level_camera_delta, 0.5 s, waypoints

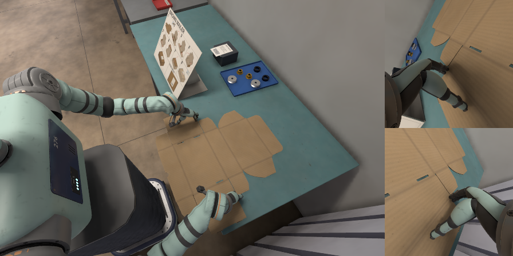R 117 790 106, -6 99 -16, 87 13 47, 81, tips 13 -10 103, 18 89 104, 3 90 105. L -50 790 494, -16 99 6, -94 -13 -31, 81, tips 13 10 103, 18 -89 104, 3 -89 105. Base. Camera 1589, -2 87 50, 100 3 0

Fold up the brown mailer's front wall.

R493485522502478500476t500524501i500480501m500489500 L476475447499513481482t500485501i500518501m501500500 B500500500
